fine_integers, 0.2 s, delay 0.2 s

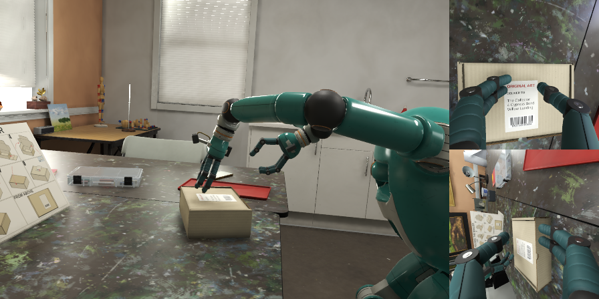R 545 -7 923, 84 2 -55, -53 -20 -82, 48, tips 0 -33 145, 12 31 147, -12 32 147. L 706 160 876, 37 -2 -93, 29 -95 13, 45, tips 0 30 146, 12 -28 147, -12 -36 149. Base. Camera 494 1253 1144, 13 -98 -15, -99 -14 6
54538,-743,92324,-18103,14555,-9605,4775,0,-3330,14520,1151,3141,14696,-1152,3170,14662,70599,15959,87649,29769,4755,5619,4549,0,3033,14574,1152,-2847,14666,-1151,-3605,14906,0,0,0

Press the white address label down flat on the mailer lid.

54297,-2272,92796,-18129,14547,-9621,5476,0,-3686,14501,1151,3518,14675,-1152,3593,14638,63706,24362,93061,29744,4775,5630,5601,0,3682,14555,1151,-3559,14651,-1151,-3605,14706,-1,4,5
